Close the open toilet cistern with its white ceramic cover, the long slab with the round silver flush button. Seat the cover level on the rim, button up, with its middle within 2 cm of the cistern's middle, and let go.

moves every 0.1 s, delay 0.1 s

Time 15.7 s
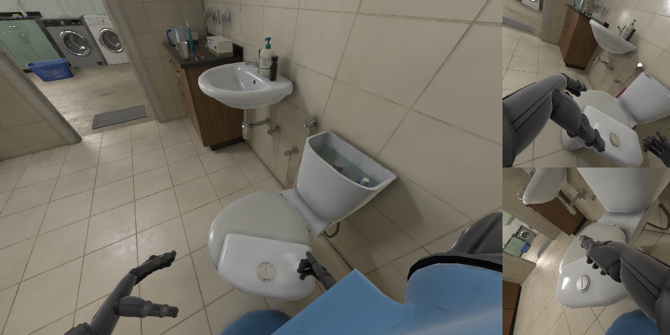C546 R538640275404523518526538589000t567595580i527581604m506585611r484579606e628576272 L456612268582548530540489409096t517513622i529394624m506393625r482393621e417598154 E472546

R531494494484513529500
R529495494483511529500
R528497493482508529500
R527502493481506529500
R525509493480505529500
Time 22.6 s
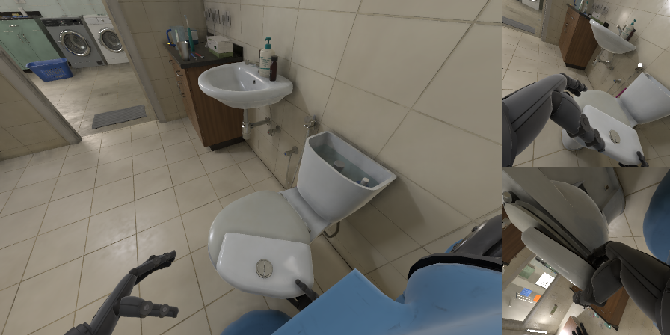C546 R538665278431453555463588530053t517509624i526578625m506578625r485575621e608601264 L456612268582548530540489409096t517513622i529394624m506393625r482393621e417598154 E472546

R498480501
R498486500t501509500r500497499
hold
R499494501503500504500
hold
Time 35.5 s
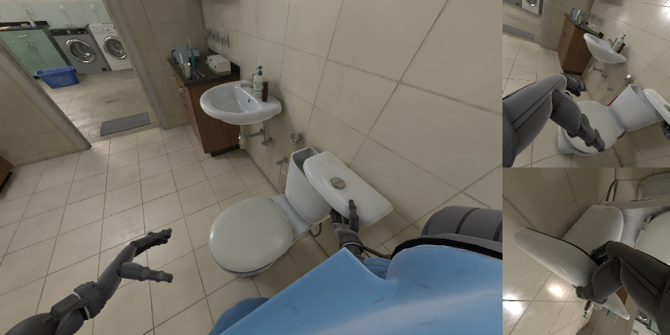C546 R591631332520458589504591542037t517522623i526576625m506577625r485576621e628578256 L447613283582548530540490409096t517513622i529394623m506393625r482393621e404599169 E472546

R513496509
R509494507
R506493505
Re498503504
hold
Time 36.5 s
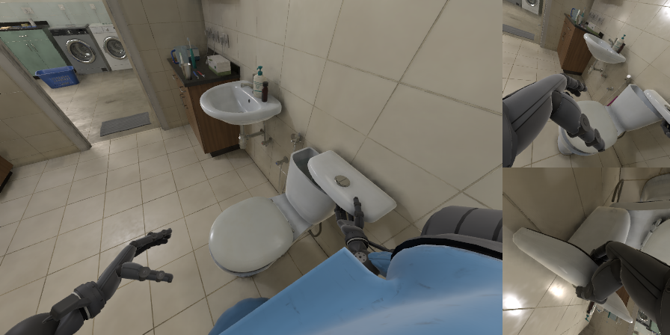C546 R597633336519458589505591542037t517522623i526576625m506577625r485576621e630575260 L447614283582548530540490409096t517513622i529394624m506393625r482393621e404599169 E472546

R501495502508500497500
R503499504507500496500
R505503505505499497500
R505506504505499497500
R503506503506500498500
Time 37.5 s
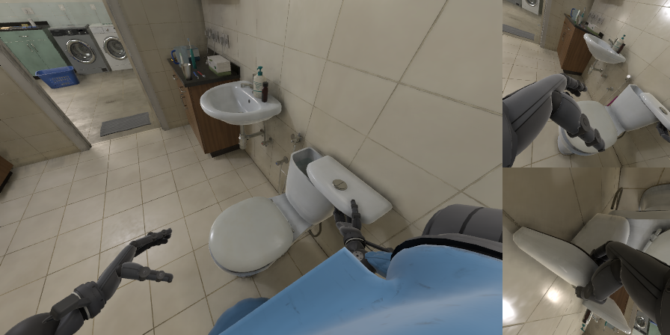C546 R599641339517462591506593537037t517522623i526575625m506576625r485575621e628578261 L447614283582548530540490409096t517513622i529394623m506393625r482393621e404599170 E472546

Rt500501500i500501500m500501500r500501500
Rt500501500i500503500m500503500
Rt500500499i500503500m500504500r500503500
Rt500499500i500503500m500503500r500503500
Rt500498500i500503500m500503500r500504500
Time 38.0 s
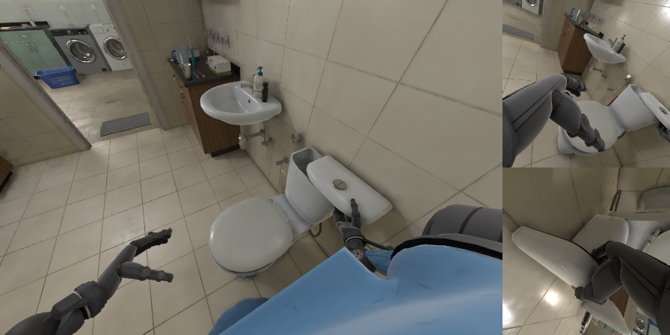C546 R599641339517464592507593535042t517519623i526577625m506578625r485576621e628578261 L447614283582548530540490409096t517513622i529394623m506393625r482393621e404599170 E472546

Rt500491501i501508500m500507500r499509500
Rt500487500i501509499m500508499r499510500
Rt500487500i501506499r499506500
Rm500502500
Rt500499500
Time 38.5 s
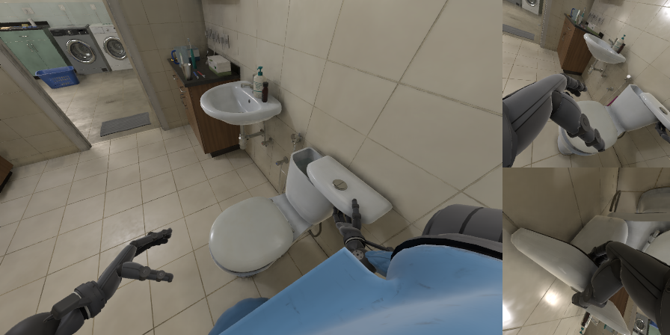C546 R599642339517464592506593535065t517505623i527586624m506586624r484587621e628578261 L447614283582548530540490409096t517513622i529394623m506393625r482393621e404599170 E472546

Rt500503500
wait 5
R500499499
R501500499
hold
R500499499
hold
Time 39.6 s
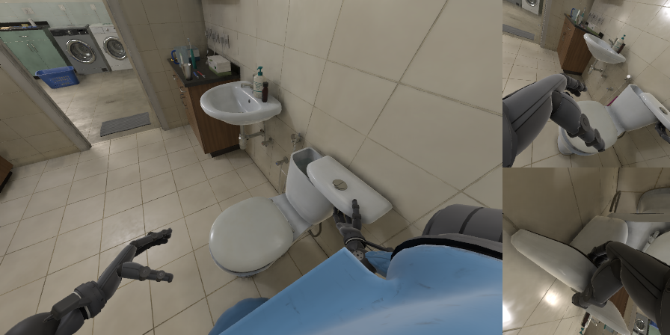C546 R599642339517464592507593535063t517507623i527587624m506586625r484587621e628578261 L447614283582548530540490409096t517513622i529394624m506393625r482393621e404599170 E472546

hold
R500498495t499501501
R501497489
R505496482t500501500
R508496476
R513497474501499500500e507488494
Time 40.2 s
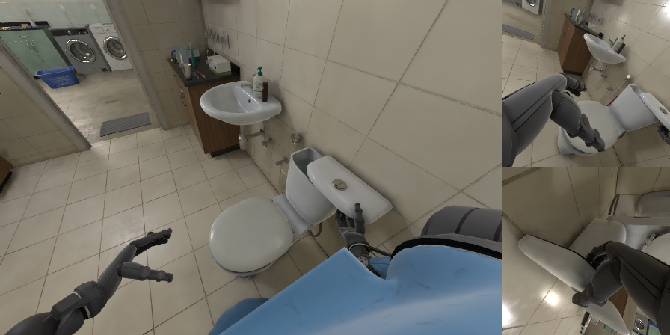C546 R601641333517464592506593535062t517508624i527587624m506586625r484587621e629577259 L447614283582548530540490409096t517513622i529394623m506393625r482393621e404599170 E472546

R519498474e507487496
R523499476501498500500e507486496
R526499478502498500500e506487496
R528499481e505488498
R530499483501499499500
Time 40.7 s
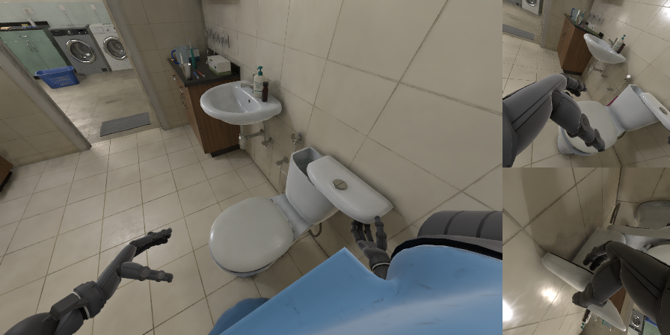C546 R613641320514463592505593537062t517508624i527587624m506586625r484587621e633568256 L447613283582548530540490409096t517513622i529394624m506393625r482393621e404599170 E472546

R530499485501498499500
R530498487
R530497487501499500500
R527495488
R518487492
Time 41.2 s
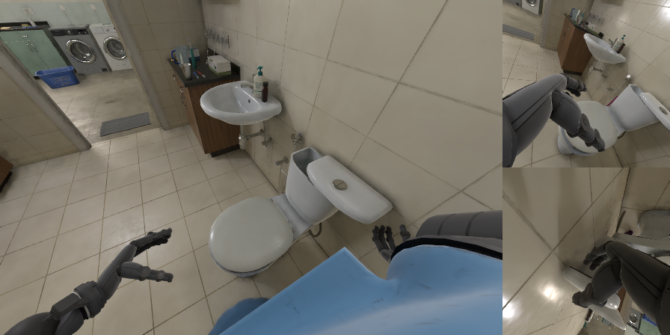C546 R629640313511461592505592538062t517508624i527587624m506586625r484587621e635562256 L447613283582548530540490409096t517513622i529394623m506393625r482393621e404599170 E472546

R508480496
R501481501e504484515
R497485506e502489515
R495491508
R495496508
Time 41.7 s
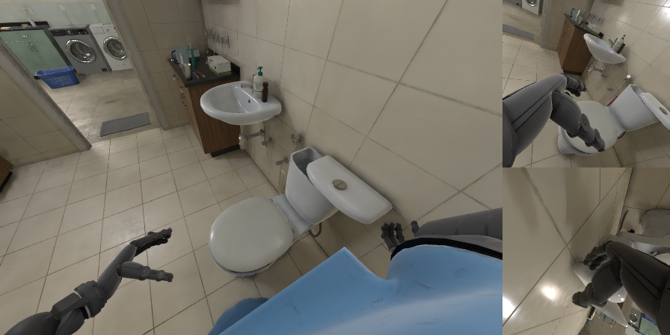C546 R632633314511461592505592538062t517508624i527587624m506586625r484587621e637554262 L447614283582548530540490409096t517513622i529394623m506393625r482393621e404599170 E472546

R496498506
R497498505
R497499505
R496499507
R493498512
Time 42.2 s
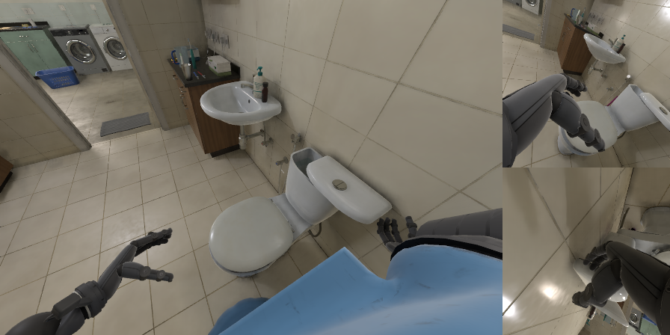C546 R630632317512461591505592538062t517508624i527587624m506586625r484587621e637554263 L447614283582548530540490409096t517513622i529394624m506393625r482393621e404599170 E472546

R490498516
R487497522r500502501
R487497525
R486496525 L500499500
R487496525r499508501e498505509
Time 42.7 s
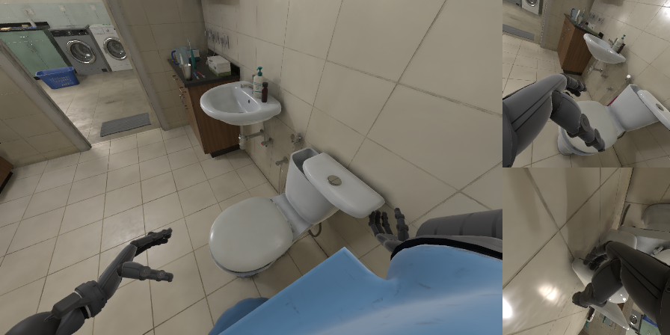C546 R625633326511462592506593537062t517508624i527587624m506586625r484580620e637556266 L447614284582548530540490409096t517513622i529394624m506393625r482393621e404599170 E472546

R487496525502500501500r499509501e498505509
R486497524r499511501e497507508
R486496525t500499500r499512501
R487496525r499513501
R488497523r499513501
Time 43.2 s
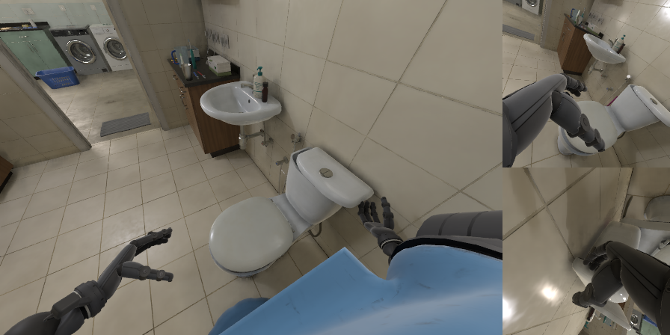C546 R619632337511462592505592538062t517508624i527587624m506586625r484581620e635558270 L447613284582548530540490409096t517513622i529394624m506393625r482393621e404599170 E472546

R489497520r499514501
R491497516r499514501
R492496515r499515501
R494497512
R495497509r499513500
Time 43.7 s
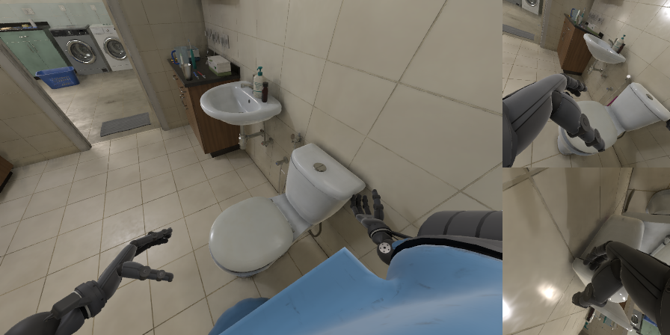C546 R615632344511462592505592538062t517507624i527587624m506586625r484586621e634560271 L447613284582548530540490409096t517513622i529394623m506393625r482393621e404599170 E472546

hold
hold
R498498503
Rr499509499
Rr499508499
R499498501t500497500i500502500m500503500r499511499
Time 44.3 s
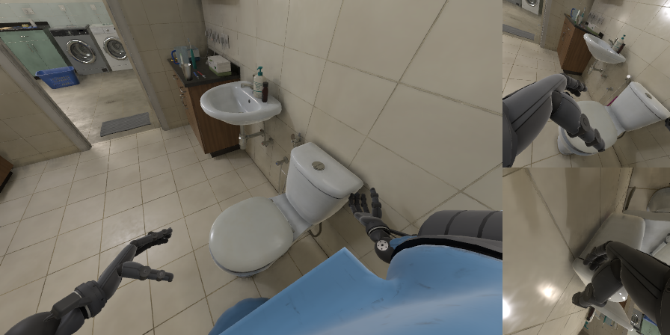C546 R615632345511462592505592538063t517507624i527587624m506586625r484589622e634561272 L447613283582548530540490409096t517513622i529394623m506393625r482393621e404599170 E472546

R500498497t500492500i501508500m500509500r498517498
R501498492t500486500i501510501m500514500r498523496
R503498483t500485499i501513500m500517500r498523495e502496497
R502498475t500488498i501509500r499514497e502496495
R493496468i501506499r500499502
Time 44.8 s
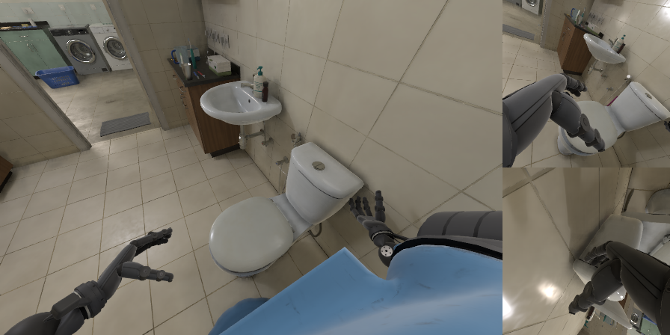C546 R616632340512461591505592538094t517491623i528600625m506603625r481614617e635560270 L447613283582548530540490409096t517513622i529394624m506393625r482393621e404599170 E472546

R482494464i500504499r501492504
R473493466r501491503 L499500499
R469493472
R473493478
R479494482e497509490
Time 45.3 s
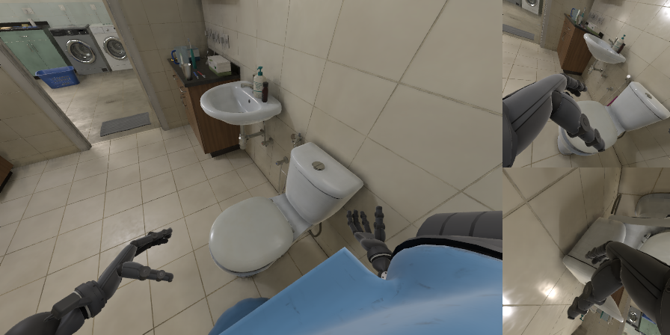C546 R604629323512461591505592538096t517487622i529606624m506606625r482607621e635562262 L447614283582548530540490409096t517513622i529394623m506393625r482393621e404599170 E472546

R486496487
R492498492
R496498496
hold
hold
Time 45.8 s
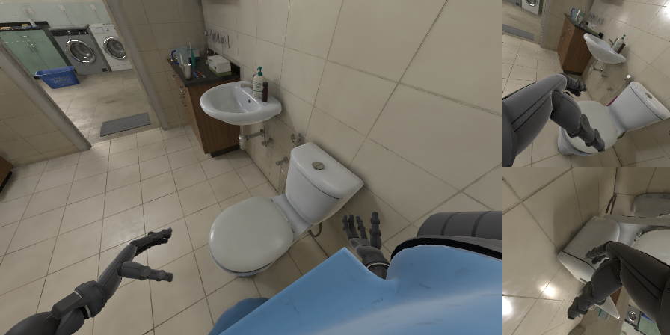C546 R598628318512461591505592539096t517487622i529606624m506606625r482607621e634565258 L447614283582548530540490409096t517513622i529394623m506393625r482393621e404599170 E472546

hold
hold
R500499499
hold
hold
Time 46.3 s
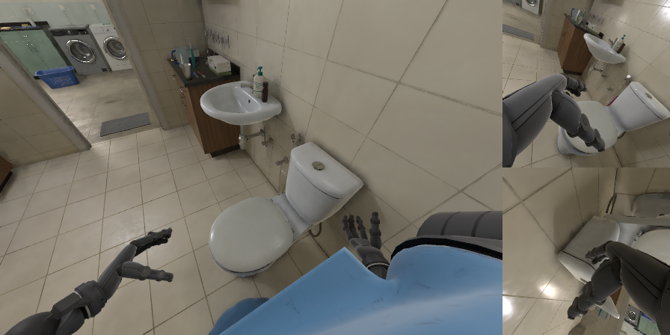C546 R598628318512461591505592539096t517487622i529606624m506606625r482607621e634565258 L447614283582548530540490409096t517513622i529394624m506393625r482393621e404599170 E472546

hold
hold
hold
hold
hold
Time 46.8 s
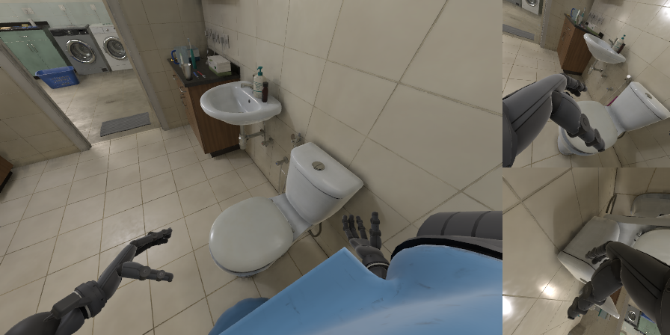C546 R598628318512461591505592539096t517487622i529606624m506606625r482607621e634565258 L447614283582548530540490409096t517513622i529394623m506393625r482393621e404599170 E472546

done
